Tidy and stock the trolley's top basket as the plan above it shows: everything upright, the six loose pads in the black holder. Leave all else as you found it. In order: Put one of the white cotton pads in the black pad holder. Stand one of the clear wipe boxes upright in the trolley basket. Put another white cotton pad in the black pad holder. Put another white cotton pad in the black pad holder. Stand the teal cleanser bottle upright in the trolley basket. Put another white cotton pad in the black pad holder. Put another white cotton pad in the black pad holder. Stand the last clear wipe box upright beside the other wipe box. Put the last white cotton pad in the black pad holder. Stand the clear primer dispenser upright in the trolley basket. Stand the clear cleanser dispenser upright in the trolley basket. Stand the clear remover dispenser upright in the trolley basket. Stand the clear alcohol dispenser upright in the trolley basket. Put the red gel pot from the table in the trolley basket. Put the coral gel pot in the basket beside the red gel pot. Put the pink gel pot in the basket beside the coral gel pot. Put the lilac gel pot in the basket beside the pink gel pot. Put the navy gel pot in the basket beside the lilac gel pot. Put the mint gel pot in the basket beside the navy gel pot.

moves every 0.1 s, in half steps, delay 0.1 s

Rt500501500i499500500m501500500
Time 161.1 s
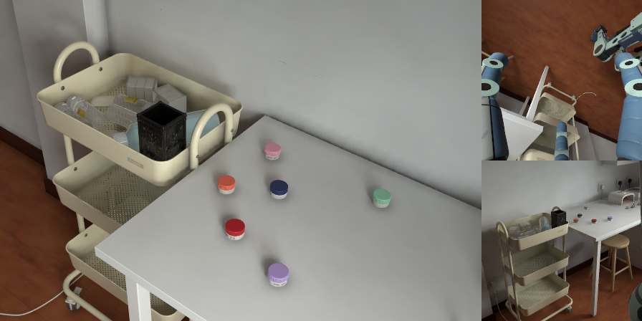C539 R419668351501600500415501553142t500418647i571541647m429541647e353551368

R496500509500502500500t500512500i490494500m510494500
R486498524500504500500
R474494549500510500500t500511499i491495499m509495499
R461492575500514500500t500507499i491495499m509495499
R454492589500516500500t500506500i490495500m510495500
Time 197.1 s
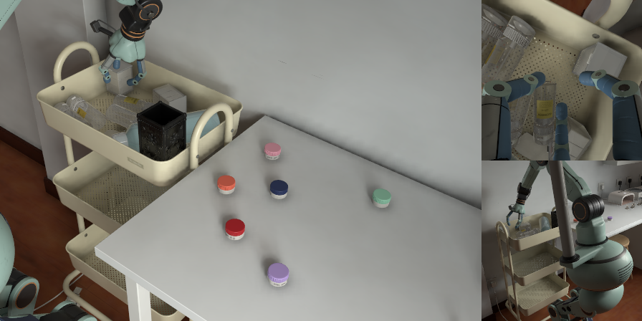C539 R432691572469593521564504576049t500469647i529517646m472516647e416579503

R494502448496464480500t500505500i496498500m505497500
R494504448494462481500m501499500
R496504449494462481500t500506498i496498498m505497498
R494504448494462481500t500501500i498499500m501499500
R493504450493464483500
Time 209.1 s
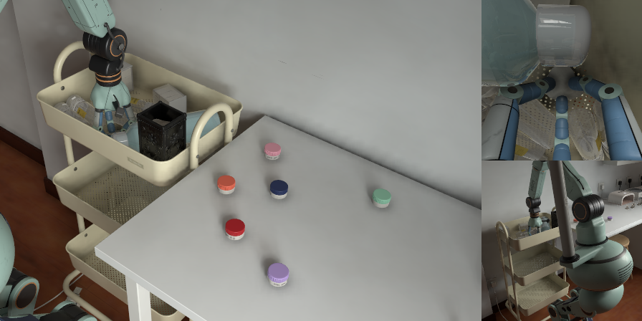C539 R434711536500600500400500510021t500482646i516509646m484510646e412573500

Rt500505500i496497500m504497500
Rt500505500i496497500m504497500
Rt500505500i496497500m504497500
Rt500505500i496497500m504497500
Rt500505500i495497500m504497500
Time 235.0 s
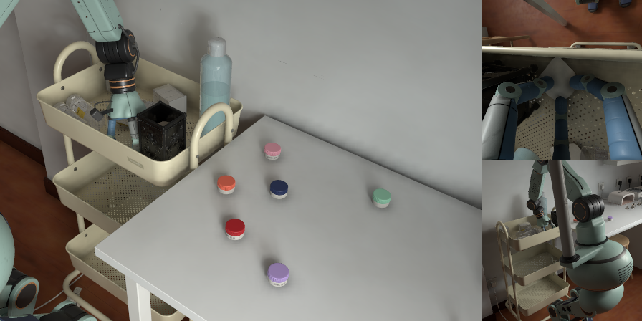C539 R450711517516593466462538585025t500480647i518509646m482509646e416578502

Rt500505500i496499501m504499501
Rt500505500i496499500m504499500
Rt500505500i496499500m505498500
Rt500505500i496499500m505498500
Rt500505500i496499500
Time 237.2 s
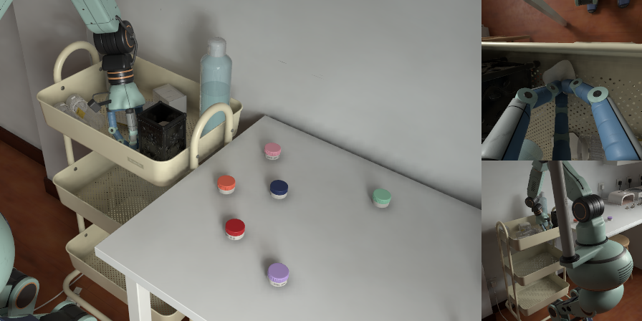C539 R448705519516593466462538584000t500494648i507503647m491505648e413574500

R498490504
hold
hold
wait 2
R500478500504508500500
R500454500510518498500
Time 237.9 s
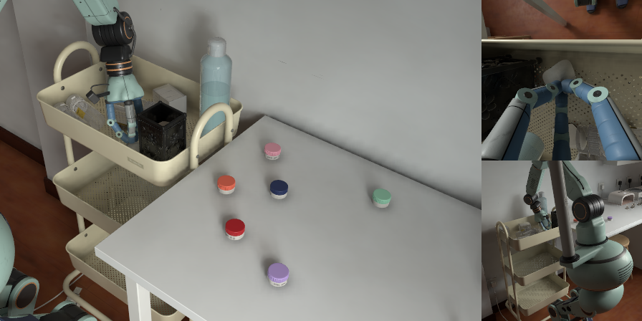C539 R448702520516593466462538584000t500494648i507503647m491505648e412572499

R501424498518530495500
R504402497522540495500
R504388495524546496500
R508388493523548498500
R520396485520548501500
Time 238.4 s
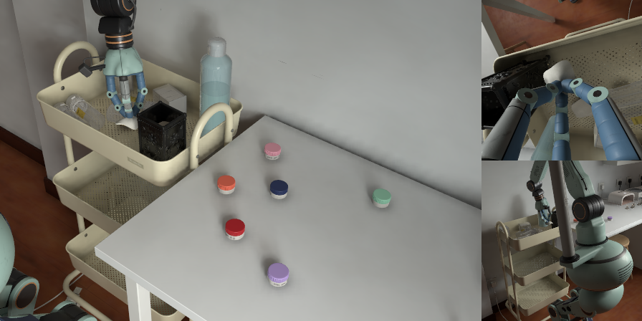C539 R448681520511597478490523597000t500494648i508503647m491505648e406558484

R536412476519548503500
R559442462521548503500
R576470453521548503500
R576498453515540505500
R561522461511530505500
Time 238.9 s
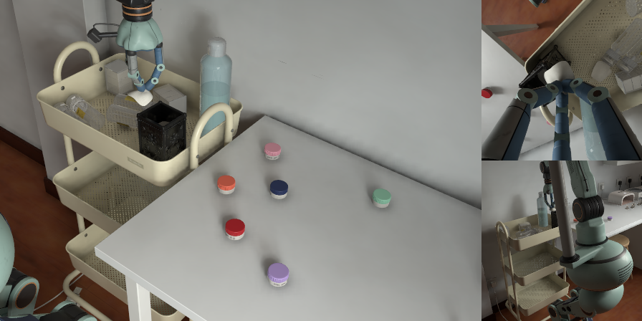C539 R460661512502600495534504594000t500495648i508502647m491506648e403550470

R537542478506518501500
R513556491503508499500
R501548498
R498534499t500511494
R500518500t500505496i492497495m510493494
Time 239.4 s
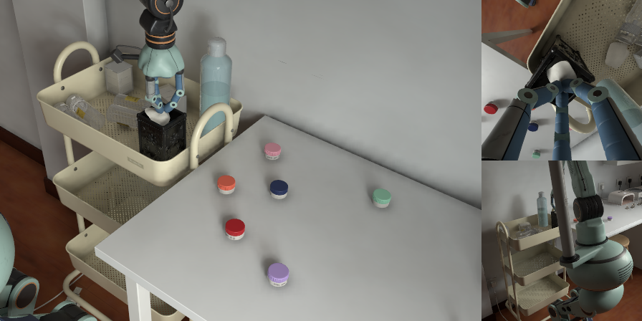C539 R469671506500600500548500587000t500495648i508502647m491506648e411554471

Rt500495498i501503498m500499497
Rt500487499i507506499m494503498
Ri508507500m493504499
Ri508507501m493504500
Ri503503501
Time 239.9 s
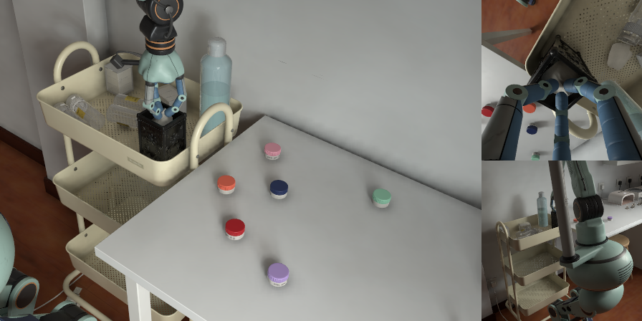C539 R469673506500600500548500588014t500484646i513507646m488507646e412555472

Rm499501500
hold
hold
R499486502
R501472507t500494500i505502500m495503500
R501464530502502501500
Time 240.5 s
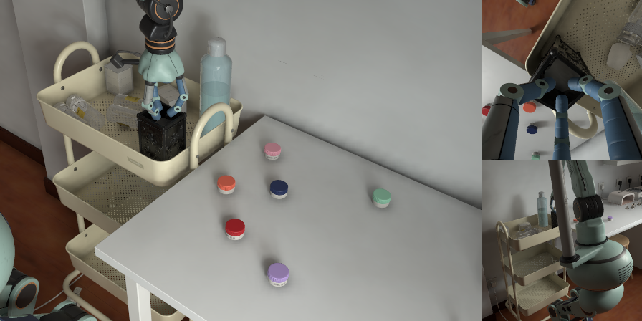C539 R469672507500600500548500588021t500482647i516510647m484509646e411554472

R500466555505504503500
R499484584507504504500
R497506601509506504500i501501500m499500500
R498534599511506505500
R499554589511506505500
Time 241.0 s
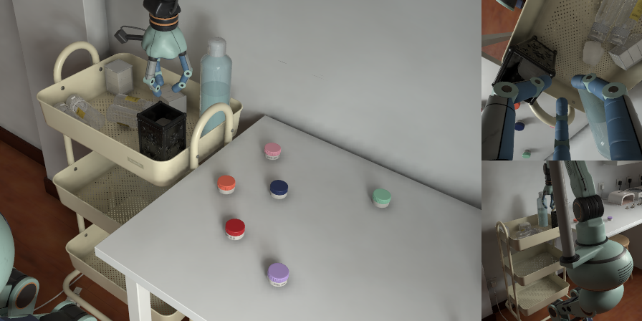C539 R469667524498600505551497586032t500476647i521512647m479512646e412557476

R498578572511506505500
R498594555511506505500
R499604538511506505500
R500604522511506505500
R500584509509506504500
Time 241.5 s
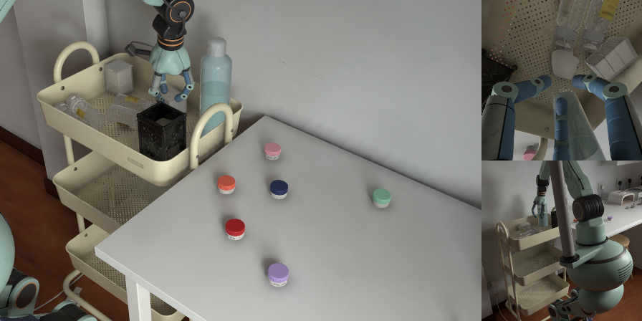C539 R469688542493599514556492582033t500476647i521512647m479512646e423571489

R502558501508504502500
R500528500504502500500
hold
R500502500
hold
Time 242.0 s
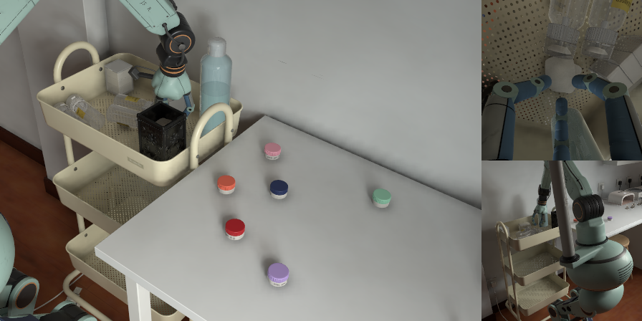C539 R469701544491598519559490580033t500476647i521512647m479512646e427578492

hold
hold
R498512499
R496526500
R496538505
R495544506
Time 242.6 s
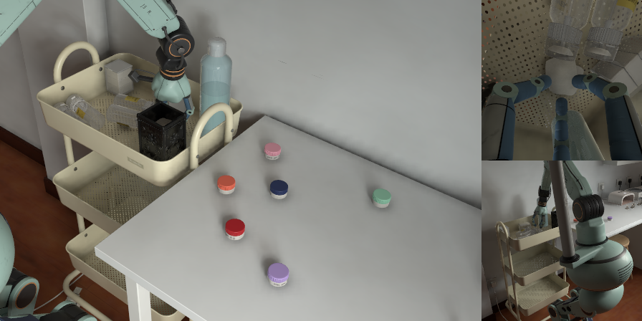C539 R468704544492598519559490580033t500476647i521512647m479512646e428579493

R497534505
R498520504
R499508502
Rm499501501
Rm498501502
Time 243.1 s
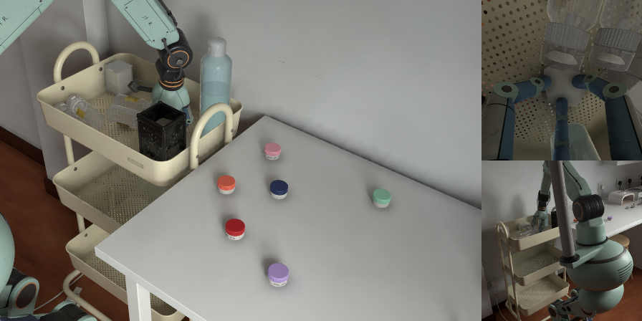C539 R468711545492598519559489580031t500476646i521512647m480511645e430584496

Rt500505500i495497500m502499501
hold
Rt500505500m502498501
Rt500505500i495497500m502498501
Rt500505500i495497500m502498501
Rt500505500i495497500m502498501
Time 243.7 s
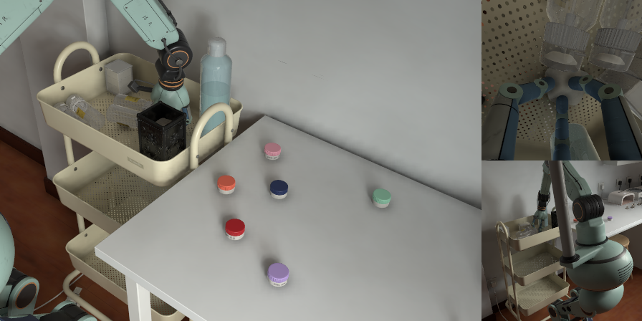C539 R468711545492598519559489580021t500482647i516509647m484510645e430584496

Rt500505500i495497499m502498501
Rt500505500i495497499m502498501
Rt500505500i495497500m502498501
Rt500505500i495497500m502498501
Rt500506500i494497500m502498501
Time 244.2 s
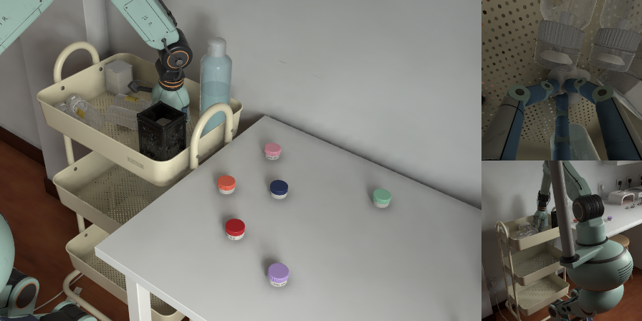C539 R468711545492598519559489580009t500489647i510506647m489507646e430584496

Rt500506500i493496499m503497501
Rt500504499i492495498m503497500
Rt500505498i493496497m502498499
Rt500510495i488493493m507495496
Rt500514493i484491490m511493493
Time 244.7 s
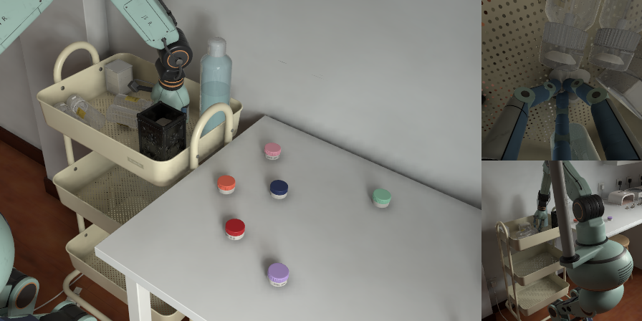C539 R468711545492598519559489580005t500490649i509505650m490507647e430583496

R500500500t500515493i483490489m512492493
R501492498t500514493
R503478495
R504458491
R503456490
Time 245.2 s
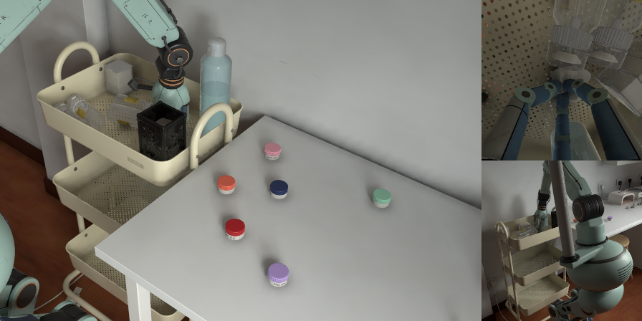C539 R468709544492598519559489580004t500491648i508506649m491507647e429582495

R502466492
R502482496
hold
hold
hold
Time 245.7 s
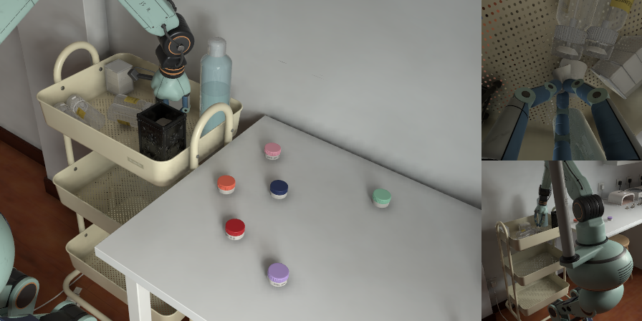C539 R468701543492598519559489580004t500491648i508506649m491507647e427577492

R500498500
R500496500500502500500
R500478500497506501500
R500454500496512500500
R500420496491520500500
R498396490487528500500
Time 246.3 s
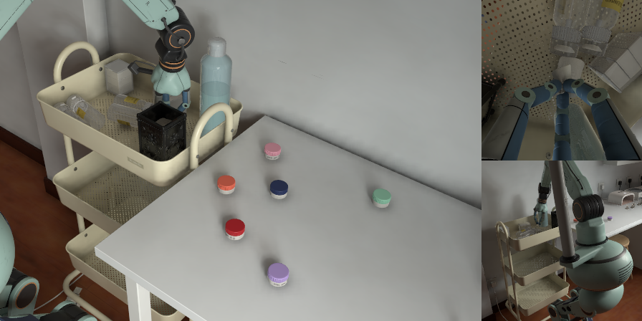C539 R469696543492598518563491577004t500491648i508506649m491507647e426574491

R500382482485532499500
R500384473487532498500
R502388459487532498500
R502394445486534497500
R501412429486532497500
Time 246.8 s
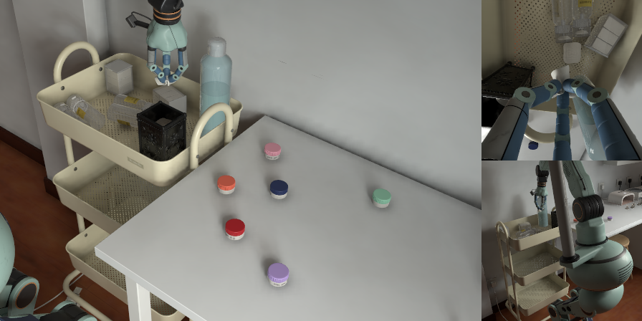C539 R468666536497600508582498557004t500491648i509505649m492507647e414560481

R501436416488528497500
R501474402492520498500
R500510400496510500500
R502544419497504501500
R501568447
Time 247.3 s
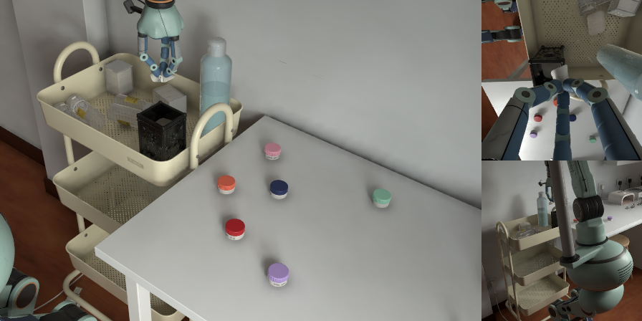C539 R469654513500600501592500538004t500491648i509505649m492507647e405551469

R502576474
R500570491
R498554499
R497536501
R500516500t500508495i488493492m507494495
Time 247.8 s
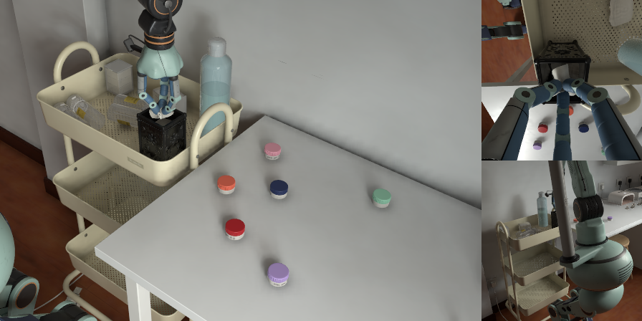C539 R469671505499600500593500538004t500491648i509505649m492507647e411554471

Rt500498497i499499496m499498498
Rt500491498i506503497m493501500
Rt500491499i507505498m492502500
Rt500492500i507505500m493503501
Rt500497500i504503500m497502500
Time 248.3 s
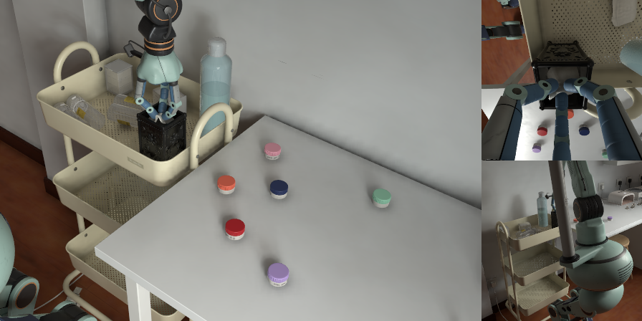C539 R469673505500600500593500538014t500484646i512507646m487507646e412554472

Ri501501500
Rt500501500
hold
hold
R502488501
R503474504t500493500i506503500m494503500
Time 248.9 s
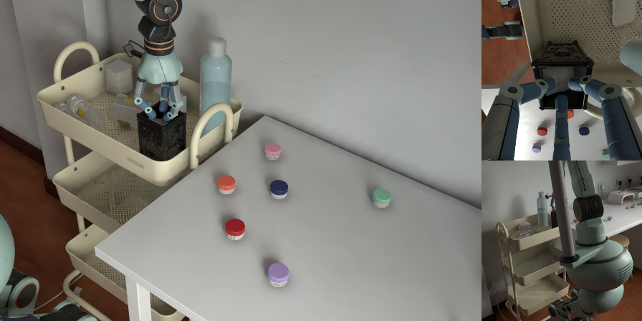C539 R469673505500600500593500538021t500482646i516510646m484509646e411554472

R500466513499498502500t500481500i516509500m484509500
R499466524497496501500t500471500i526514500m474515500
R497480534496496503500t500467500i532518500m468518500
R495496542498494504500t500475500
R495504547497494505500m486508500
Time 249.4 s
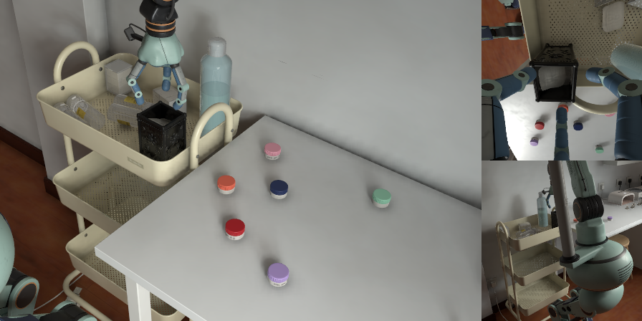C539 R468666511498600498592502540085t500449647i544525647m456525647e410554472

R496508545497494505500
R494510544496494503500
R493510541496494503500
R494510544498494504500
R496512545498494504500
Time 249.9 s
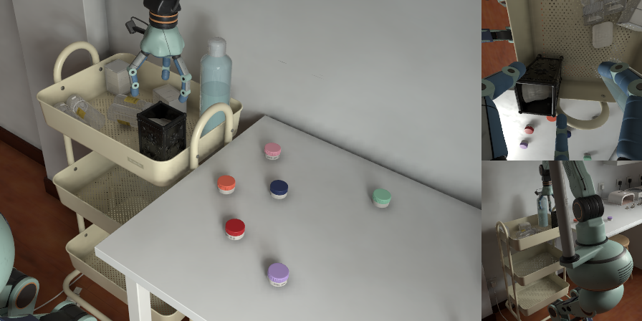C539 R467668523495600495589507545105t500440647i553530646m447530647e413558479

R494514544498494504500
R494514544497494505500
R494514544497494505500
R495514542498494504500
R497516543498494504500
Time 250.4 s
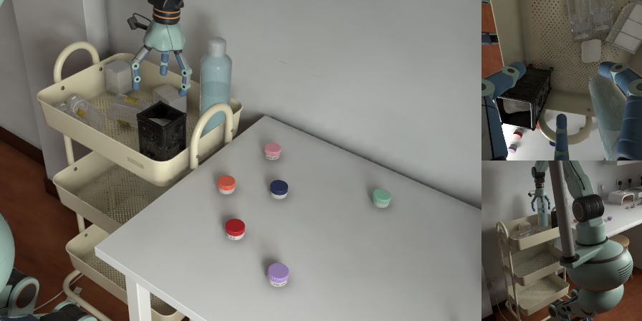C539 R465672535491599492586512550105t500440647i553530646m447530647e417565486

R496516545498494504500
R494518544498494504500
R493518541498494504500
R496518540499494506500
R496518540499494506500
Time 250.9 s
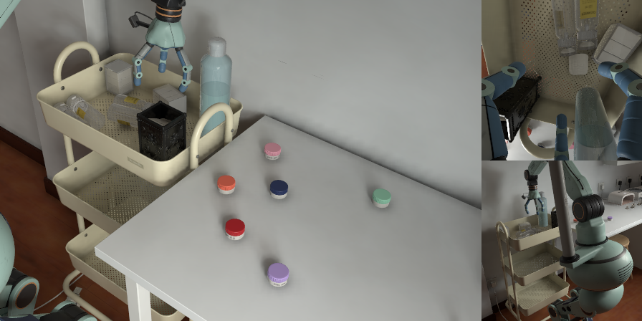C539 R464676547488599489582516555105t500440647i553530646m447530647e420574495

R496518540498494504500
R494520539498496504500
R494522539498496504500
R496524540498494504500
R496526540498494504500
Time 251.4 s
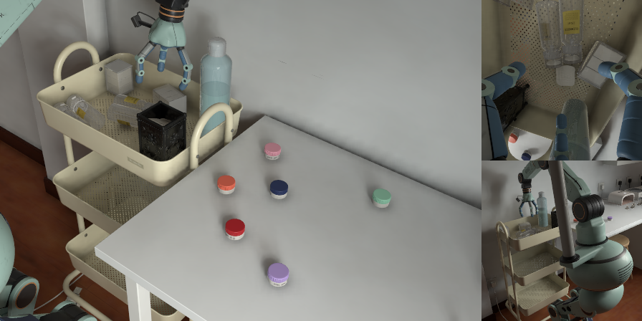C539 R463682557484598486579521558105t500440647i553530646m447530647e423584503

R496528536500494504500
R496530531499494506500
R496532527497494505500
R499528520
R499520511499498502500
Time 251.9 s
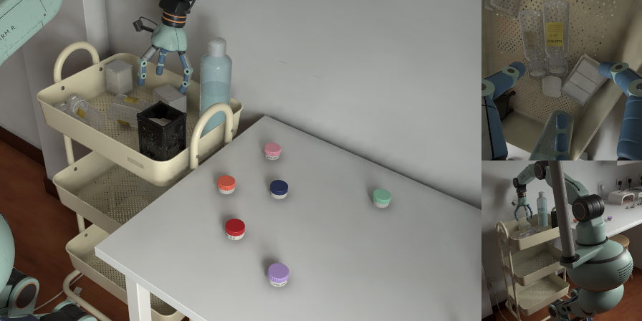C539 R461689566481597483574526562105t500440647i553530646m447530647e425598510

R500510504
hold
hold
hold
R498508499
R495516497
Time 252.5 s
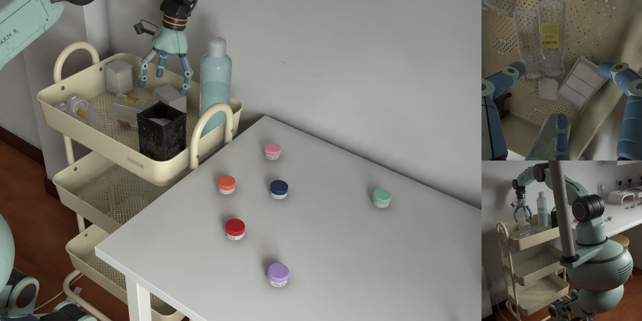C539 R461691567480597483574526562105t500440647i553530646m447530647e426602511

R491530496
R490540493500502500500
R490540493
R492534494
R495524497
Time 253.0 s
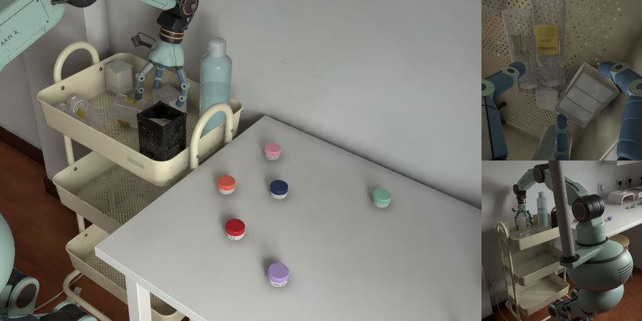C539 R459700566480596483574526562105t500440647i553530646m447530647e426603512

R496514498
hold
hold
R500500500t500506500i494497501m505498500
Ri490495501m510495500
Ri495497500
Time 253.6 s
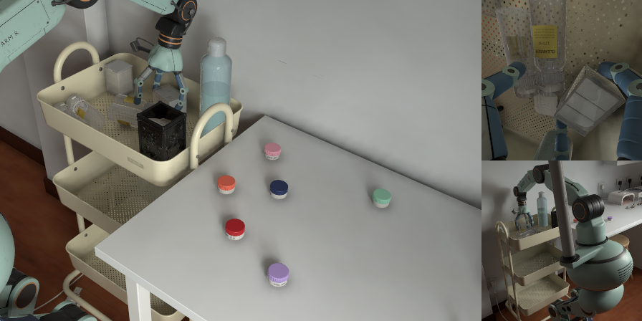C539 R458703565480596483574526562103t500441647i552530646m448530647e426604512

Ri496498500m504498500
Rt500497500i499500500m501500500
Rt500499500i495498500m504498500
hold
Rt500502500i494497500m506497500
Rt500502500
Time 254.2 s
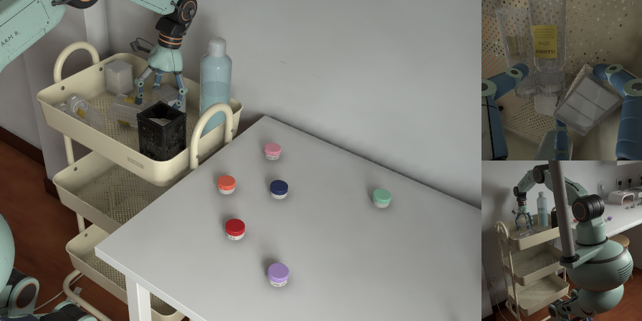C539 R458703565480596483574526562093t500444647i547526647m454526647e426604512

hold
hold
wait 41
R504500493500504500500
R509500482500510500500
R513500469500516500500
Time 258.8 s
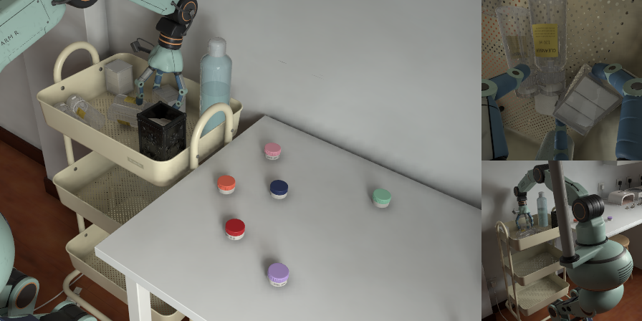C539 R459703564480597483575526560090t500446647i547525647m454525647e426604512

R518498460500522500500
R518498458500524500500
R518498458500524500500
R514500467500518500500
R511500477500512500500
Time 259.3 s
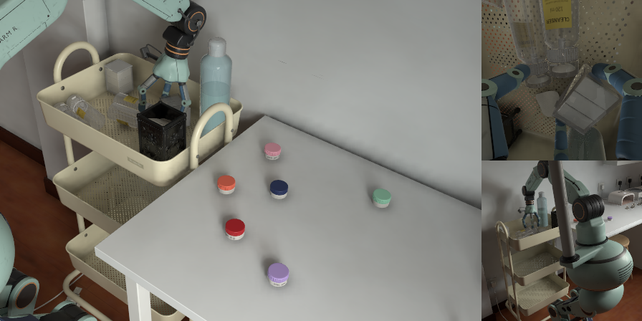C539 R463703554477597488586526544090t500446647i547525647m454525647e429597506

R505500489500506500500t500499500i497500500m502500500
Rt500496500i502503500m497503500
R500500500t500494500i505505500m494505500
Ri506505500m494505500
hold
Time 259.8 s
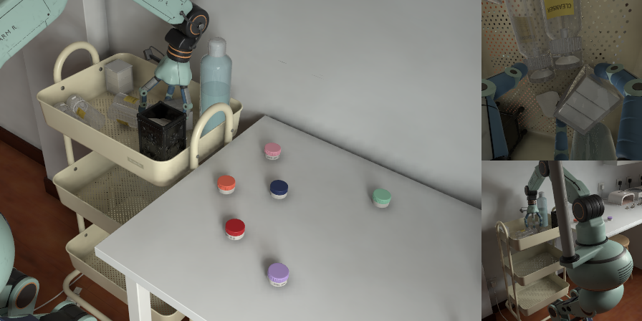C539 R464703552476597489588526541099t500441647i550528647m450528647e430595504

Ri502501500
hold
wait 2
R502490501
R505476503
R510460503502504496500
